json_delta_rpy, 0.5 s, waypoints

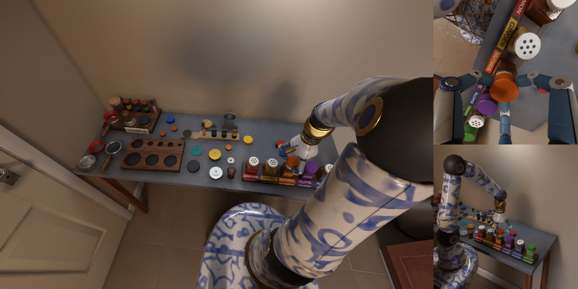R 379 -91 933, 0 1 -100, 100 0 0, 41, tips 0 -31 135, 24 12 133, -24 12 133. Base. Camera 12 159 1519, 58 7 -81, 11 -99 0

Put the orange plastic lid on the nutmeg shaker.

{"arm": {"position": {"x": -0.2, "y": 0.0, "z": -19.3}, "rotation": {"roll": 0.3, "pitch": 0.0, "yaw": 0.0}, "grip": 0.18, "thumb": {"thumb_x": 0.0, "thumb_y": 3.6, "thumb_z": -1.1}, "index": {"index_x": -4.0, "index_y": -3.4, "index_z": -1.9}, "middle": {"middle_x": 4.2, "middle_y": -3.3, "middle_z": -2.0}}}
